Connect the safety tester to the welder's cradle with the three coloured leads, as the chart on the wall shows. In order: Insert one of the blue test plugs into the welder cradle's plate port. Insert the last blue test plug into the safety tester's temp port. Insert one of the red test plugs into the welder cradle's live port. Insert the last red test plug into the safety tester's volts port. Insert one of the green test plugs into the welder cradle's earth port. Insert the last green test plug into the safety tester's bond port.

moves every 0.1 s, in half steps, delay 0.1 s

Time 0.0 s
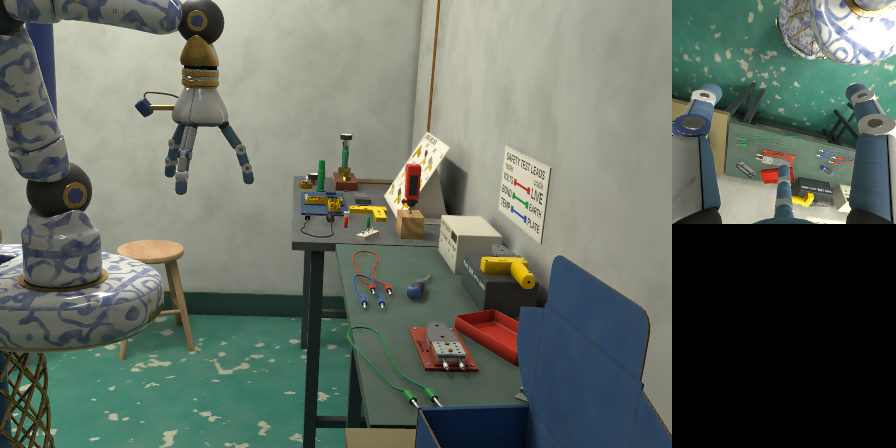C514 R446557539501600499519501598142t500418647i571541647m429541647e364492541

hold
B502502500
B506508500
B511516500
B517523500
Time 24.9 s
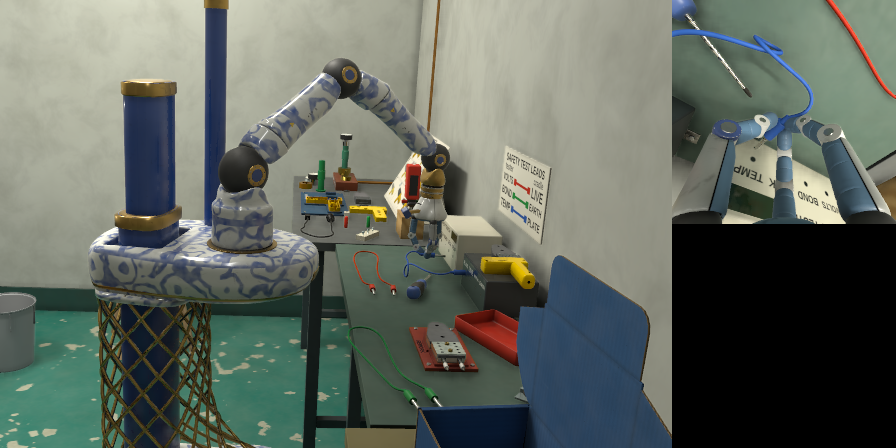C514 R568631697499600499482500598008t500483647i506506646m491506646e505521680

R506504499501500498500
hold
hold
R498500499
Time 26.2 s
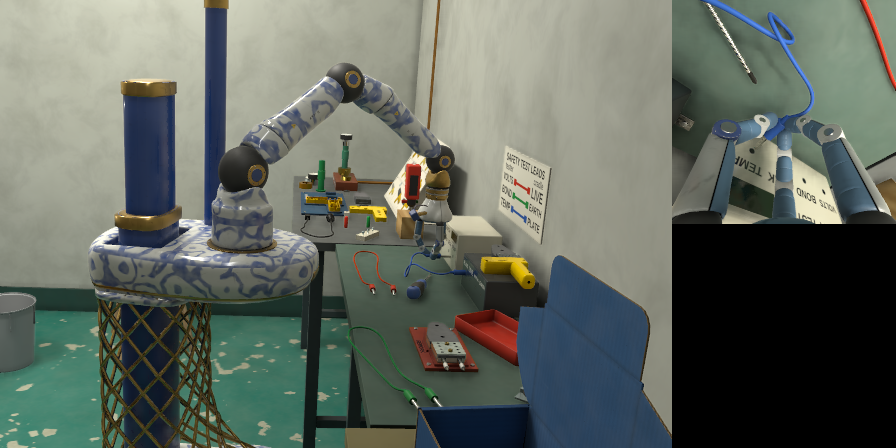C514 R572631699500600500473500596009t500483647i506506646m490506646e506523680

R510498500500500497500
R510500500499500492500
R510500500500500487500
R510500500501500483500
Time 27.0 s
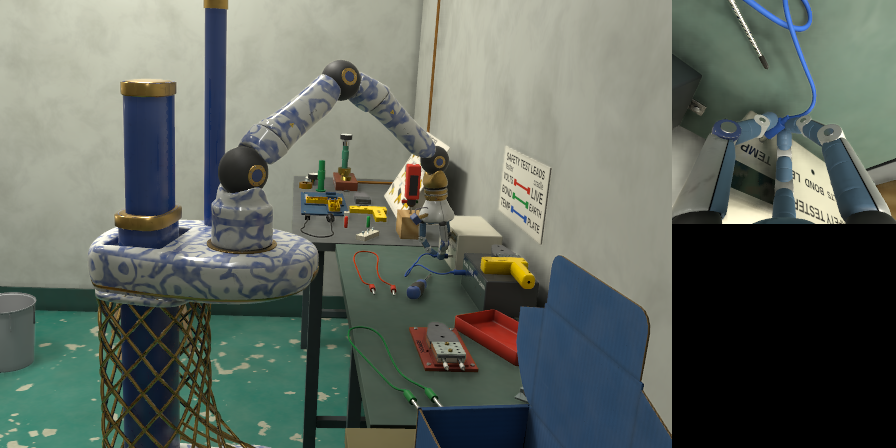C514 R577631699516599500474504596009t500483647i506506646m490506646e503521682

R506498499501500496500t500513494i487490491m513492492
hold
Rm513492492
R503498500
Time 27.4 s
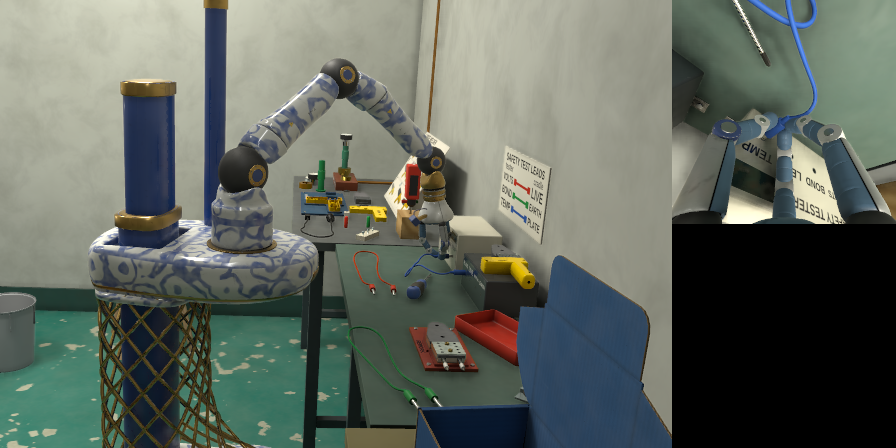C514 R577631699518598501474504596008t500483647i506506646m491506646e503521681

R498500499501500496500t500509496i494494495m507495495
R493500499500500490500t500502498i504500499m498500499
R488502498501502483500t500497500i511504501m492504501
R484504500502502481500i512504502m492504501
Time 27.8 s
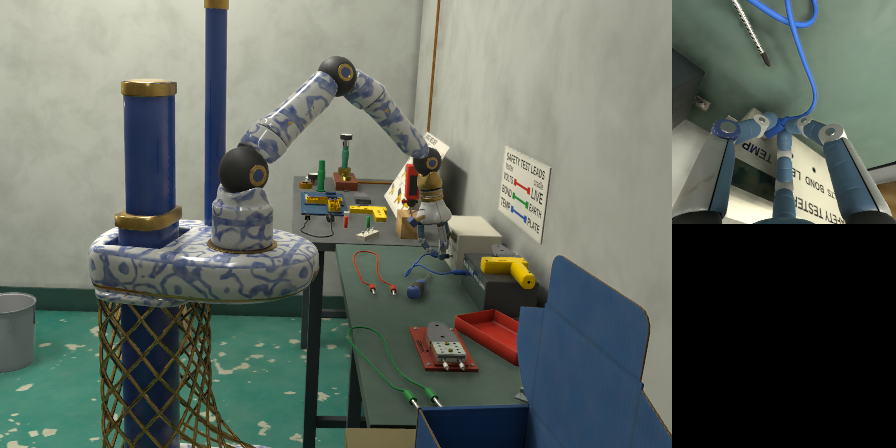C514 R576631699523597501474505597011t500482647i506507644m489507646e501519682

R484504500502502481500t500498500i514504503m493504501
R487506500501504483500t500501499i503498502m503498500
R490504500502502488500t500501500i498497501m504498500
R496502499
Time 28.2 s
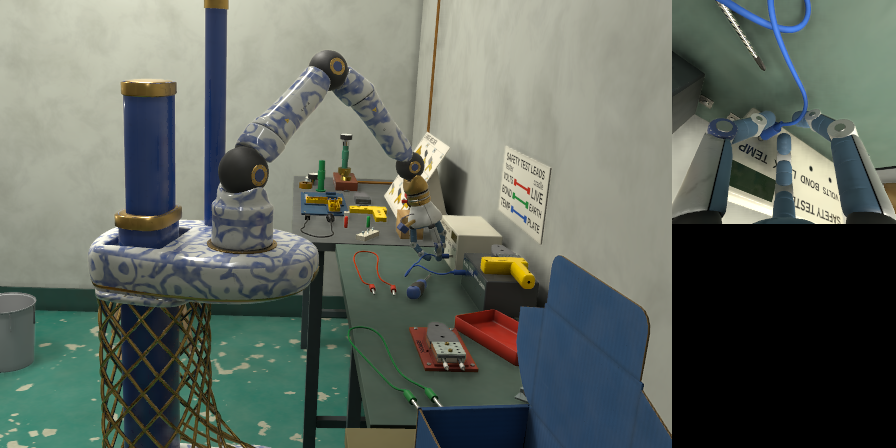C514 R574632699537593503477506597020t500480646i515508647m486509647e496516683

R501502496i495497499m504497500
R501500496i495497499m504497500
Rt500499500i495497500m504497500
R500500497i496498500m500500499
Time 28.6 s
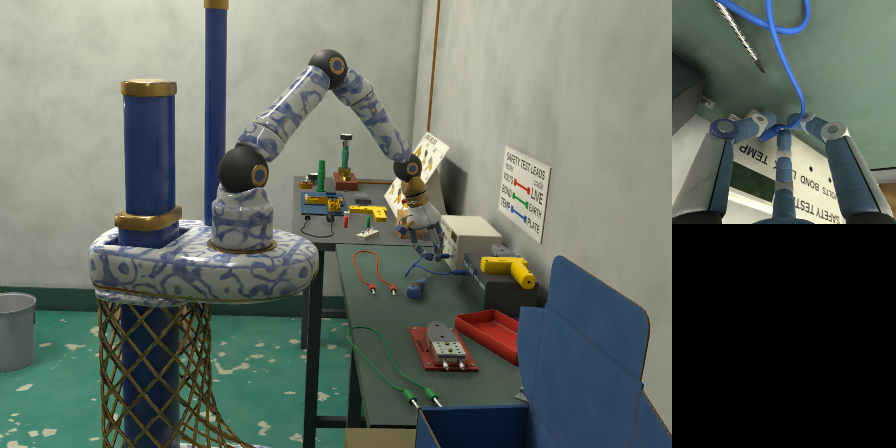C514 R574632699537593503477506597014t500481647i511506647m488507647e496516683

Ri495497500m500500499
Ri495497499
Ri494497500
Ri494497499m500499500
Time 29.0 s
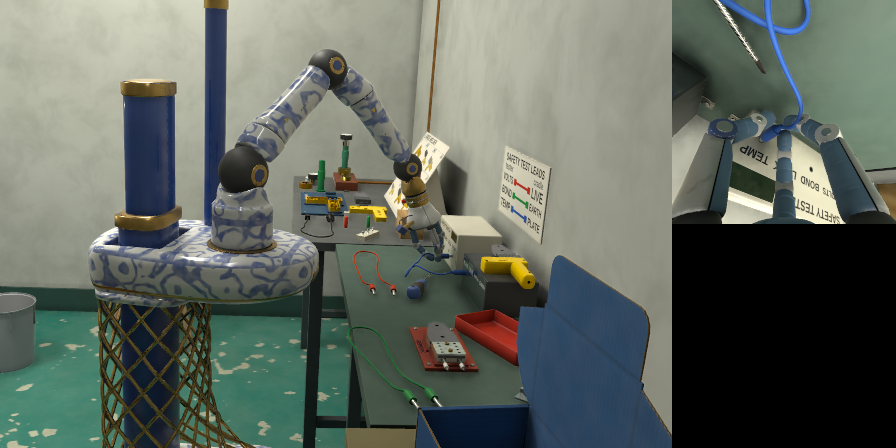C514 R574632698537593503477506597012t500480647i506504648m488508647e496516683

R501500498498502499500i494496499
Rt500505499i494496496m505496498
R503500500t500513495i484490488m516490491
Rt500522489i474485477m526485481
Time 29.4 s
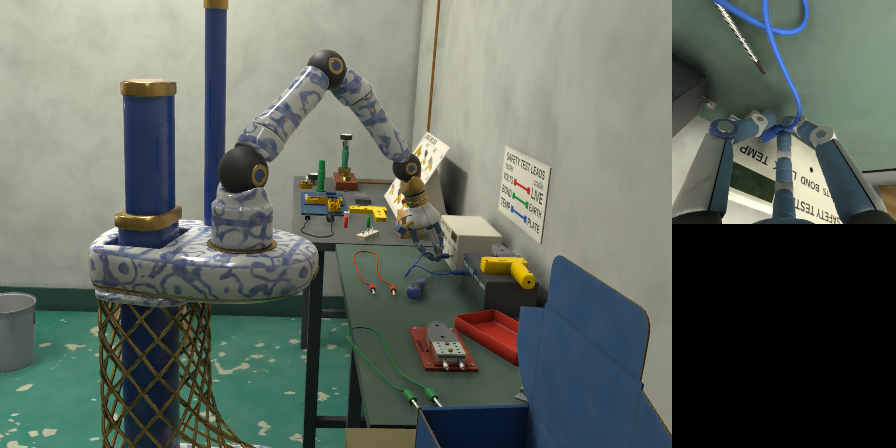C514 R574633699538593502478507597005t500485646i503501647m490506646e495516684

Rt500523486i469482471m531482475
Ri470483472
hold
R506494499
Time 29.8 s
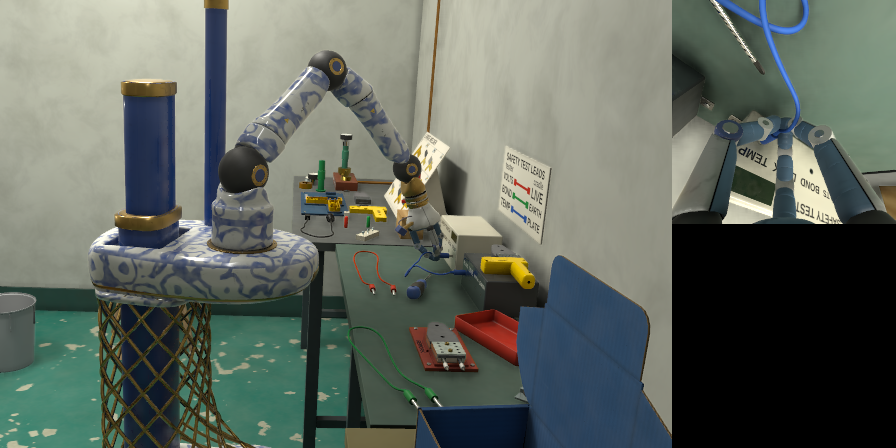C514 R574633699537593502478507597000t500490643i502497645m497505643e496516684

R510492500m523483478
R516492503
R522494502t500493503i500504501m495498503
R527494502m497497503
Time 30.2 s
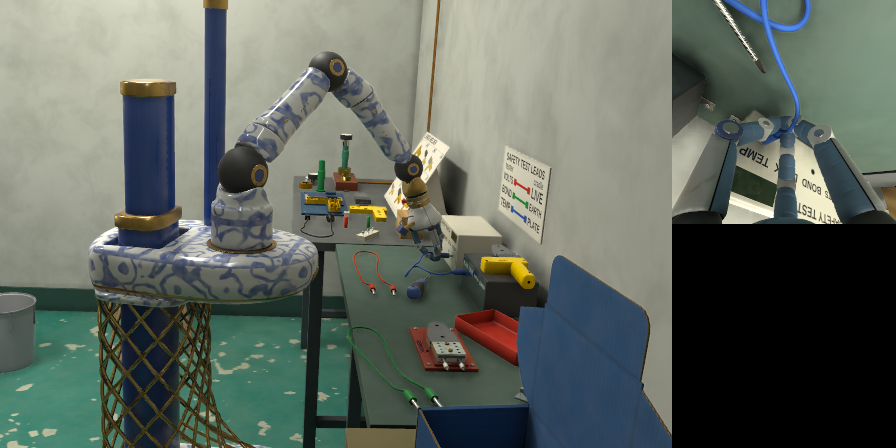C514 R575633699537593502478507597000t500488644i504498646m498507644e496517684

R532494503m497496503
R532496503m501495501
R526494500m503494500
R523494501501500498500m504494499
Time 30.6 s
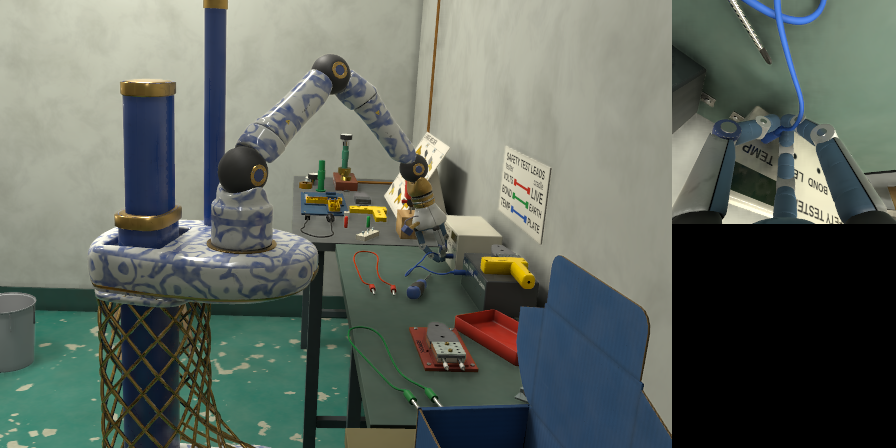C514 R578633699537593502478507597003t500486645i506500647m495507648e498519684

Rt500499501i493499497m505494496
R523494501t500510496i480492487m517486486
Rt500518490i470486476m527480475
Rt500522487i466484470m531478469
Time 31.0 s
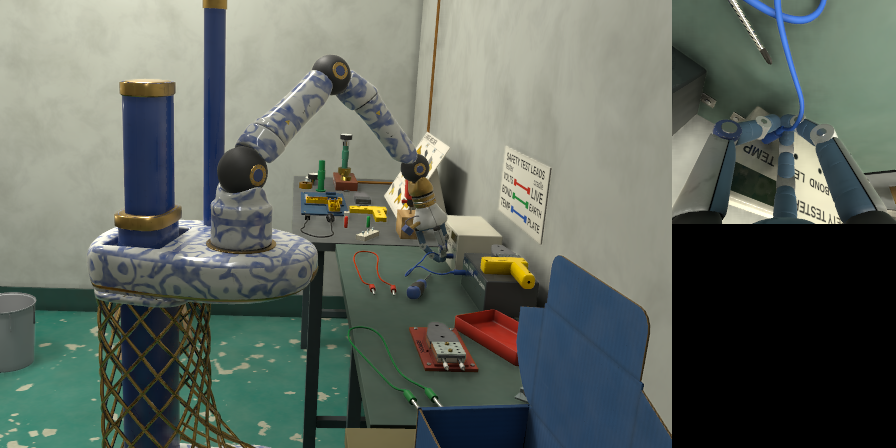C514 R578633699536593501479507597000t500489644i504499646m497506647e499519684

Rt500520488i468485471
R516494503t500516490i472488476m526481475
R509496502t500506497i489497490m510490489
R502498501t500494502i507508499m491501498
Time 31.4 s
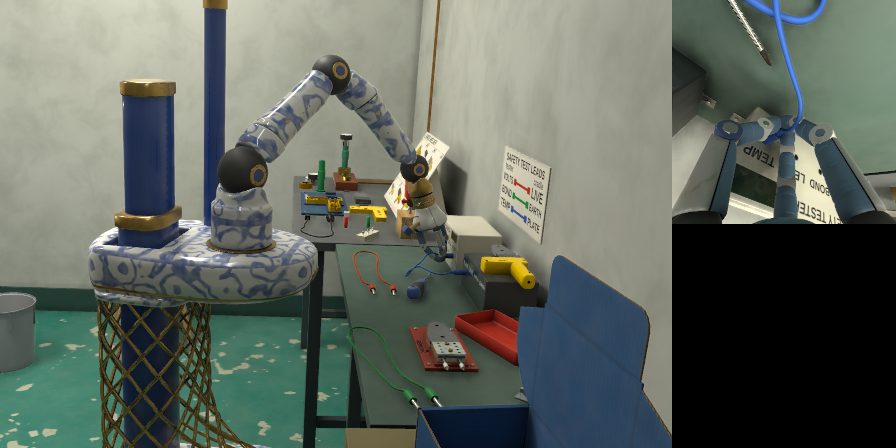C514 R578634699536593501479507598000t500489643i504498646m498507646e498519684

R497498500t500491504i513511501m486505501
R493494499t500489504i514512502
R488488498t500494503i507505502m491501502
R477480499t500495501i506504501m492501501
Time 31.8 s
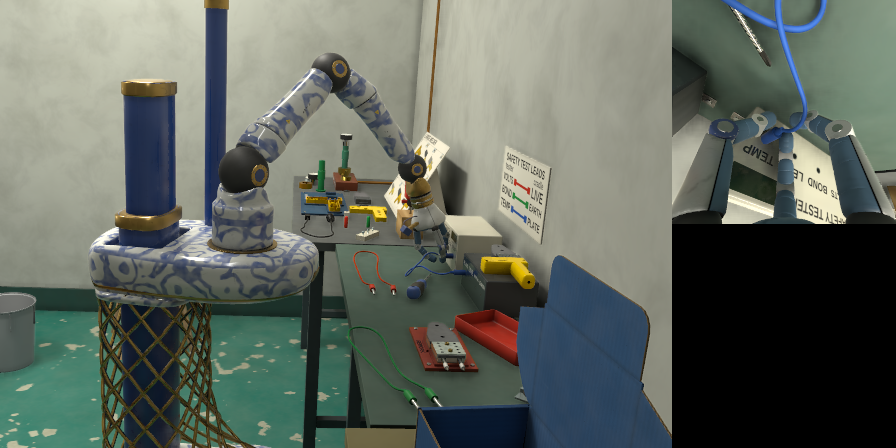C514 R576632698537593502478507597023t500479647i517510647m485511647e497517684

R464470499t500492500i508504500m490503500
R455462494502502501500t500489499i510506500m489506500
R449460489502506504500
R451466481504514508500i505503500
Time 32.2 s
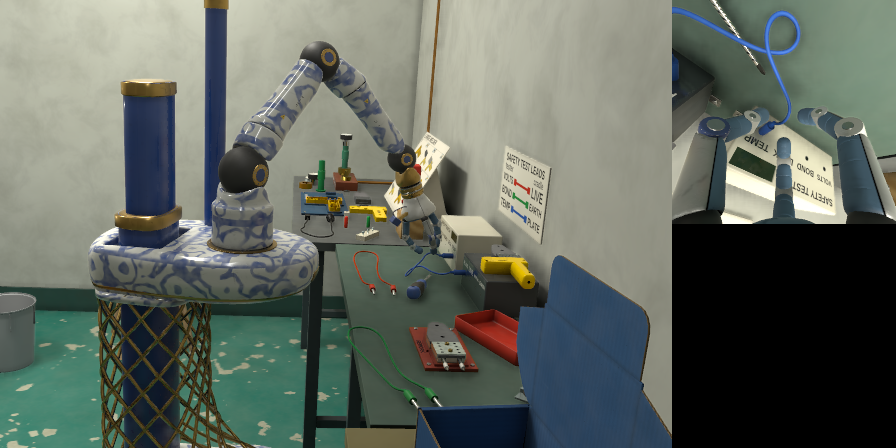C514 R567625697537593503480505598044t500469647i526515647m474515647e488509681

R455476473507524514500t500499500m498501500e470474486
R460486464509536518500
R463494454512546520500
R462498448511552522500
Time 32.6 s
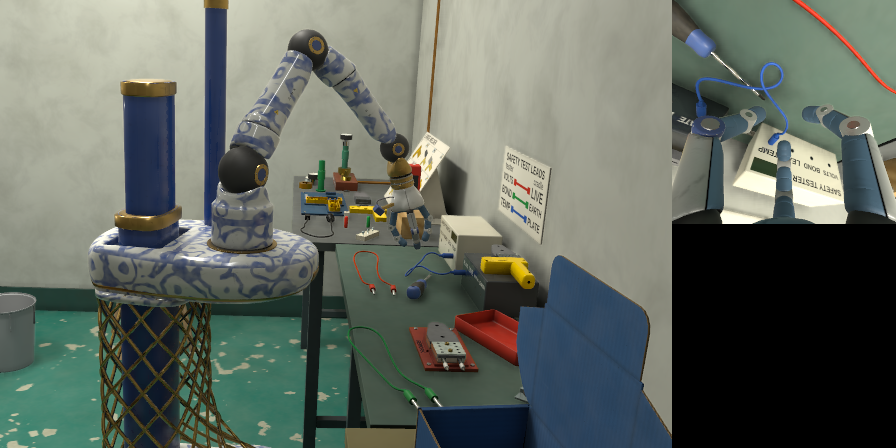C514 R557621689526597502506497600048t500468647i528516647m472516647e484504677

R462498445509554523500
R462498445507556524500
R463500444505556522500
R460500444502556520500e497498497
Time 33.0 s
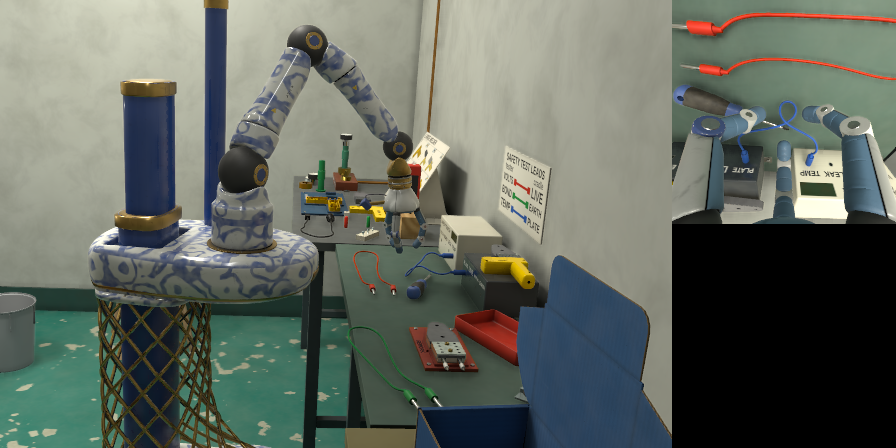C514 R549621679512599500543495590048t500468647i528516647m472516647e483502674

R459500446500556516500e492496501
R459500446500556510500e489492494
R460500444499556504500e485488490
R462504445499554502500e488490493
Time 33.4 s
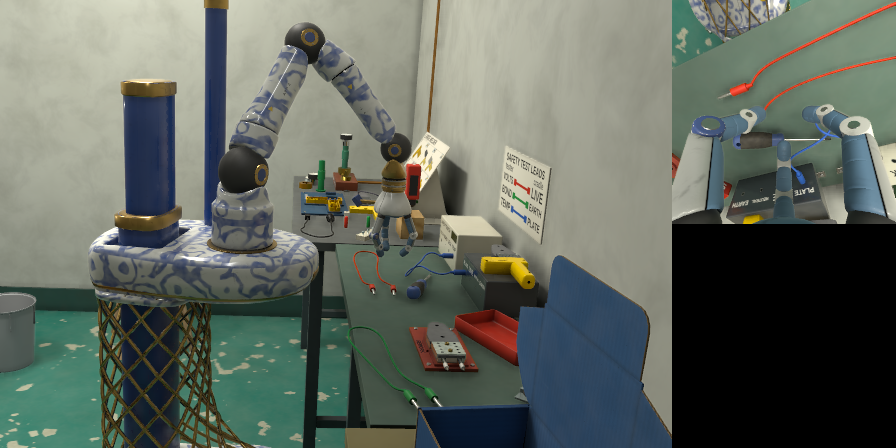C514 R539621664502600499581499559048t500468647i528516647m472516647e481500672

R463514451499552502500e495496493
R467526458499544502500e507502498
R475536464499534502500e519510505
R483538476500522500500
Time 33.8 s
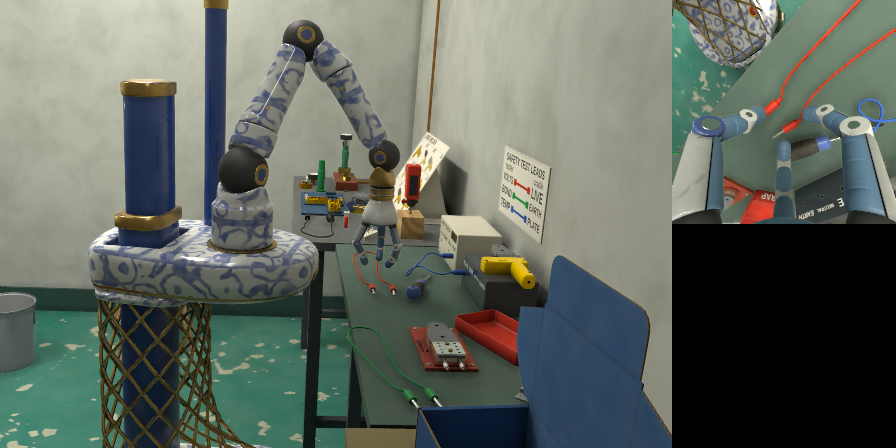C514 R532626656501600499595499531048t500468647i528516647m472516647e481500671

R492534488500512500500
R497526495
R498516499
R500508500500500500500
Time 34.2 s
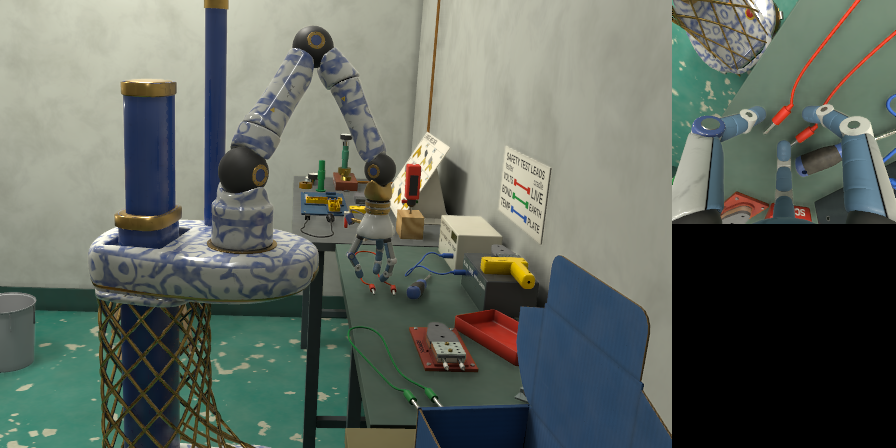C514 R530633653501600499597500523048t500468647i528516647m472516647e487503672

hold
hold
Ri499500500m501499500
R500504503t500505500i495497500m505497500
R502510504
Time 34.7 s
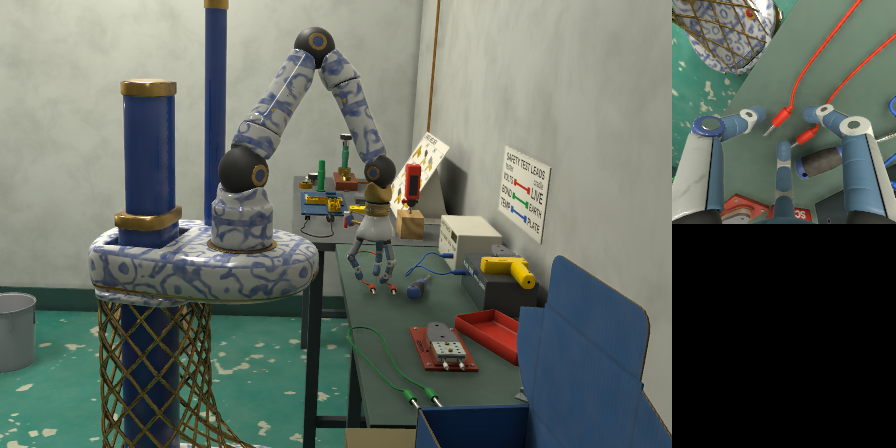C514 R530634653501600499597500522045t500469647i527516647m474515647e488504672

R505516507t500505500i495497500m505497500
R504522508502498501500t500505500i495497500m505497500
R502522507t500505500i495497500m505497500
R503518503t500505500i495497500m505497500
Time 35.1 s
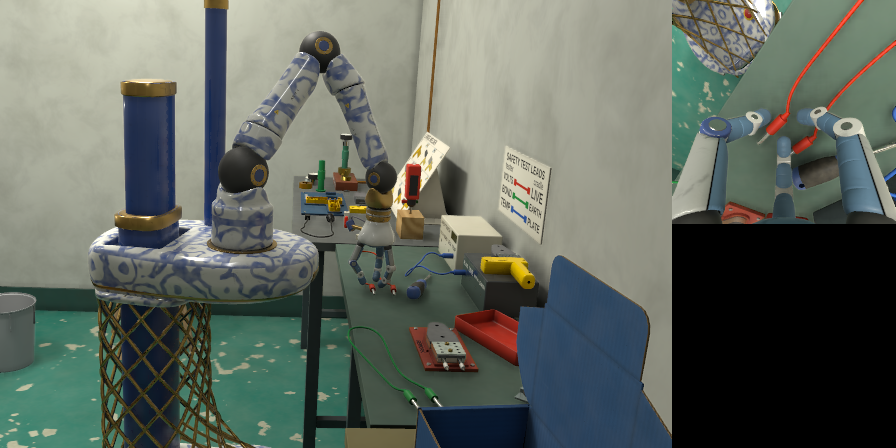C514 R531638655500600499597500523033t500475647i521512647m479512647e491506673

R502512501t500505500i495497500m505497500
R500506500t500505500i495497500m505497500
Rt500505500i495497500m505497500
Rt500505500i495497500m505497500
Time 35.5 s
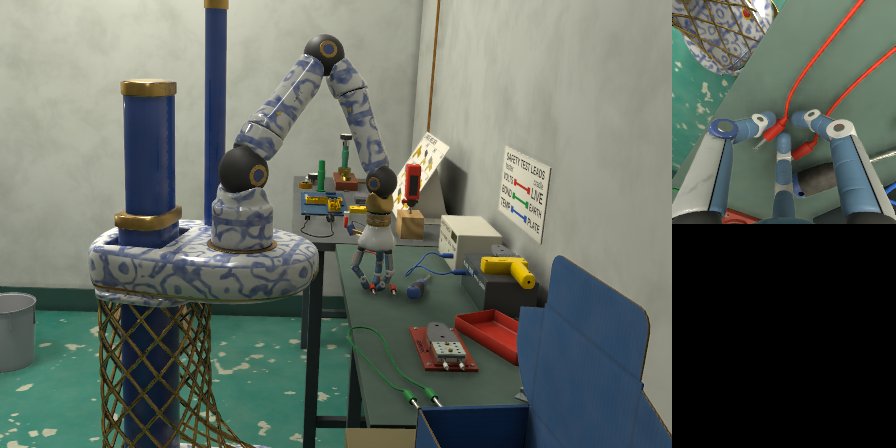C514 R531640655500600499597500523020t500482647i516509647m485509647e493507673

Rt500505500i495497500m505497500
Rt500502499i498499498m503499498
Rt500505497i494496496m507496496
Rt500508496i490494494m510494494
